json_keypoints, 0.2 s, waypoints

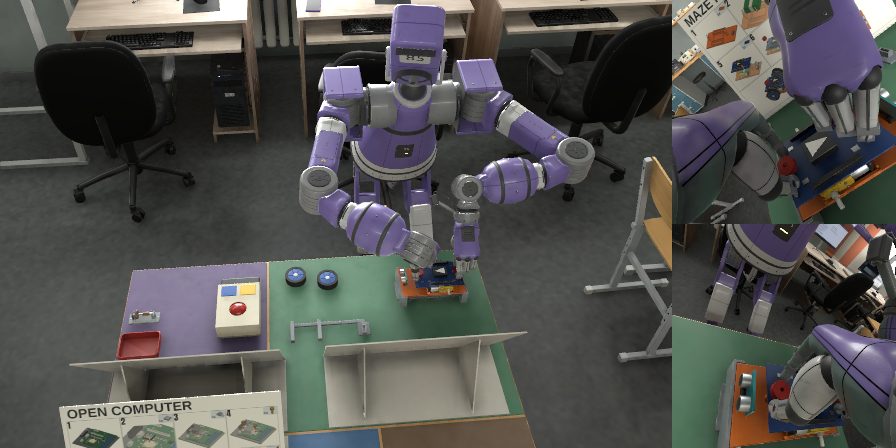R 451 -21 80, 0 1 -100, -89 46 1, 15, tips 15 26 124, 15 68 125, 7 43 73, -10 40 66. L 452 82 79, 0 0 -100, -100 6 0, 14, tips 15 -26 124, 15 -67 126, 7 -44 70, -10 -41 63. Base. Camera 1549 -324 1363, -71 5 -70, 8 100 -1
{"right": {"points": [451.2, -22.4, 199.6, 466.3, -29.1, 79.5, 435.4, -13.2, 79.7], "thumb": [15.1, 25.9, 124.0], "index": [15.2, 68.2, 124.9], "middle": [6.6, 43.1, 73.4], "ring": [-10.2, 39.9, 65.9]}, "left": {"points": [453.0, 82.9, 198.7, 435.3, 83.3, 78.8, 469.5, 81.3, 78.6], "thumb": [15.3, -26.4, 123.9], "index": [15.2, -67.5, 125.7], "middle": [6.8, -43.7, 70.0], "ring": [-9.9, -40.5, 62.7]}, "base": [0.0, 0.0, 0.000]}

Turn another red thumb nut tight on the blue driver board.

{"right": {"points": [451.9, -21.1, 199.8, 468.3, -26.7, 79.8, 434.7, -16.4, 79.8], "thumb": [15.2, 25.8, 124.0], "index": [15.3, 67.5, 124.8], "middle": [6.6, 43.2, 74.1], "ring": [-10.3, 39.9, 66.0]}, "left": {"points": [452.4, 82.3, 198.8, 435.4, 80.3, 78.7, 469.7, 84.5, 78.8], "thumb": [15.5, -26.9, 124.0], "index": [15.3, -68.3, 124.7], "middle": [6.8, -43.9, 70.3], "ring": [-9.9, -40.5, 62.9]}, "base": [-0.1, 0.0, 0.000]}
